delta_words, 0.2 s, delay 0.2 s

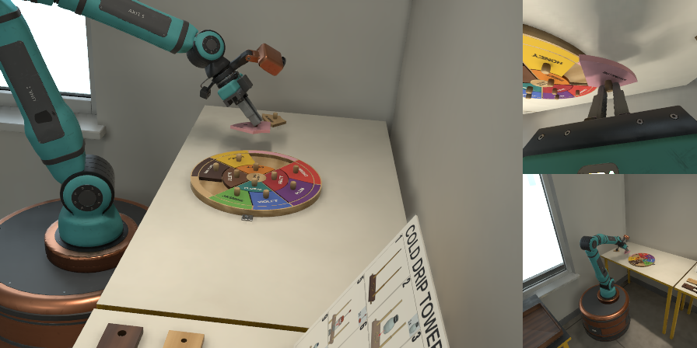R 19 599 1511, 62 76 -17, 22 4 97, 13. Base. Camera 687, 2 45 89, 100 -6 0

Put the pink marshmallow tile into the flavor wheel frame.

R right 19 down 1 near 52 tipnear 1 cw 22 close 13 B500500500
